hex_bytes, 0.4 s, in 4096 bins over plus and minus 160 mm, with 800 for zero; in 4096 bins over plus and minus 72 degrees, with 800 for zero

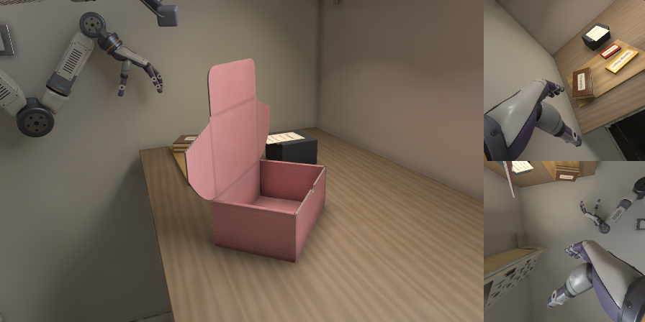R -102 -125 686, 53 -55 65, -35 55 76, 96, tips 15 -12 123, 21 106 124, 4 106 125, -13 107 122, -28 104 102. L -320 153 1124, 0 100 0, -94 0 -34, 96, tips 15 12 123, 21 -106 124, 4 -106 125, -13 -107 122, -28 -104 102. Base. Camera 1181, -1 33 94, 100 4 0

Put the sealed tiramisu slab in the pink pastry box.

D0A44B670A32BE1AB3000800800800800800800800800800800800800800800800800800800800800800000800800800800800800800800800800800800800800800800800800
